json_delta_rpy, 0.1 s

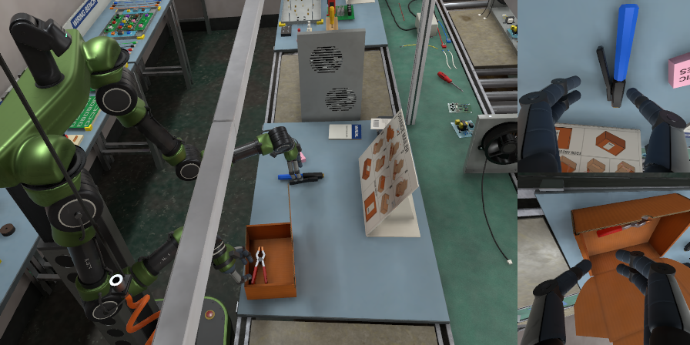R 423 -99 141, 47 23 -85, -6 97 23, 35, tips 0 -26 146, 12 25 147, -12 26 147. L 616 405 69, 23 -8 -97, 16 99 -5, 66, tips 0 42 145, 12 -41 147, -12 -41 147. Base. Camera 595 -920 1342, -8 72 -69, 99 0 -11

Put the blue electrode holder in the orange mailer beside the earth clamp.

{"right": {"grip": 0.28}}
